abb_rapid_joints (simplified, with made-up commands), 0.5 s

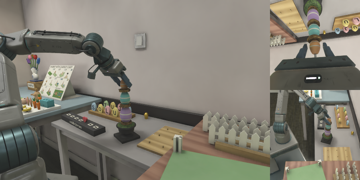R joints -56 42 -124 123 67 59 -57, 422 -244 260, 54 -36 -76, 56 83 0, 55. Torso joints 301. Base. Camera -323 -451 381, 96 20 -19, 20 -98 -4
MoveAbsJ [-55.9,41.8,-124.2,122.7,66.7,58.7,-57.0], v10, fine, tool0;
g_MoveTo 55.3;
Set_torso [301.4];
Set_base [0.0,0.0,0.0];

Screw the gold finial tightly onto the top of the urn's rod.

MoveAbsJ [-55.9,41.9,-124.3,122.6,66.6,58.9,-56.9], v100, fine, tool0;
Set_torso [345.3];
Set_base [0.1,0.0,0.0];
